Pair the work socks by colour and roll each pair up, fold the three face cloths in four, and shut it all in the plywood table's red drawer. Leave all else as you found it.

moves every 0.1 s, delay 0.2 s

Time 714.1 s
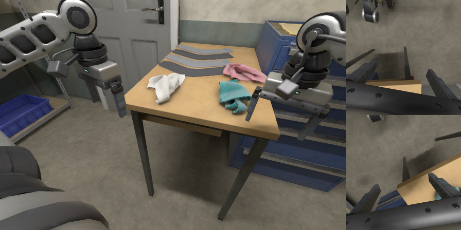C539 R564570321500600500418500557110e594525255 L455566336500600500418500557110e395536304 E535539

hold
E510499
E535496
E568492
E597488
E611486
E606487
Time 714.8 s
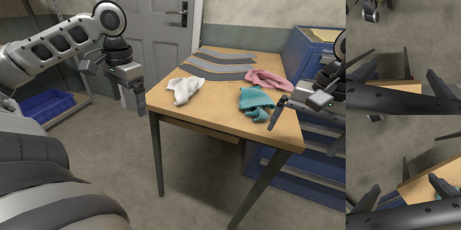C538 R579571308500600500429500570110e597525239 L474566342500600500429500570110e410537320 E545538

E581490
hold
hold
hold
hold
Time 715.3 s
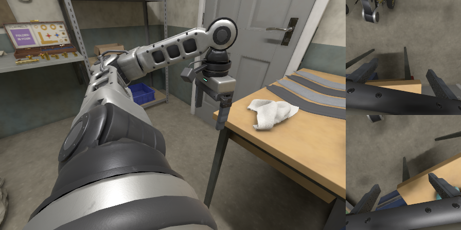C535 R607572265500600500467500594110e593526195 L527568341500600500467500594110e460538350 E571535

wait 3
R500499500 L500499500
R500496500e500496500 L500496500e500496500
R500492500e500492500 L500492500e500492500
R500487500e500487500 L500488500e500487500
R500483500e500483500 L500483500e500483500
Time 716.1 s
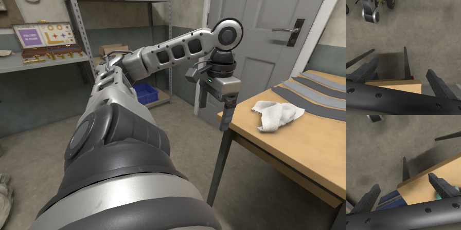C535 R607572264500600500468500595110e592526194 L528567341500600500468500595110e462538351 E571534

R500479500e500479500 L500478500e500480500
R500475500e500477500 L500475500e501478500
R500473500e500476501 L500474500e501476500
R500475500e500476500 L500475500e501476500
R500478500e500477500 L500478500e500477500
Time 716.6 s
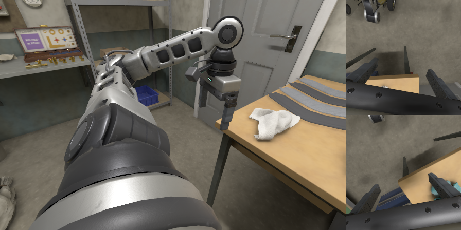C535 R607571264500600500468500595110e592526194 L528567341500600500468500595110e462538351 E571534

R500478500e500477500 L500478500e500478500
R500479500e500479500 L500479500e500479500
R500479500e500479500 L500479500e500479500
R500479500e500479500 L500479500e500479500
R500479500e500479500 L500479500e500479500
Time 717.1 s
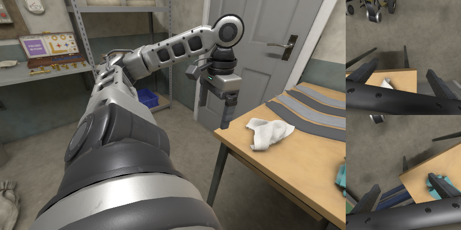C535 R607570264500600500468500595110e592525194 L529566341500600500468500595110e462538351 E571534

R500479500e500479500 L500479500e500479500
R500480500e500480500 L500480500e499479500
R500479500e500480500 L500480500e500479500
R500480500e500480500 L500480500e500480500
R500482500e500480500 L500481500e500481500
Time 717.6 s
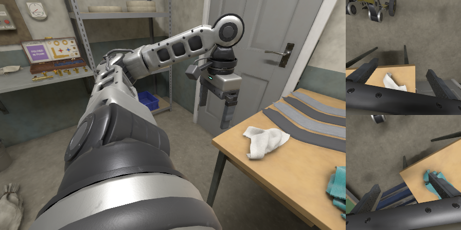C535 R607570264500600500468500595110e592525194 L529566341500600500468500595110e462537351 E571534

R500481500e500481500 L500481500e500481500
R500480500e500481500 L500480500e500481500
R500482500e500481500 L500481500e499481500
R500481500e500481500 L500481500e500481500
R500481500e500481500 L500482500e500482500
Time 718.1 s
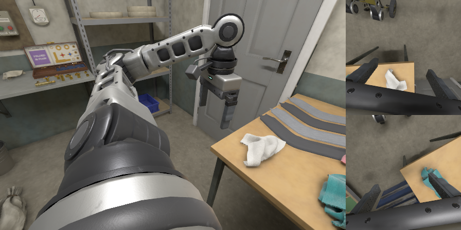C535 R607570264500600500468500595110e592525194 L529566341500600500468500595110e462537351 E571534

R500481500e500482500 L500482500e500482500
R500482500e500482500 L500482500e499481500
R500482500e500481500 L500482500e499481500
R500483500e500482500 L500483500e499482500
R500486500e500484500 L500486500e499484500
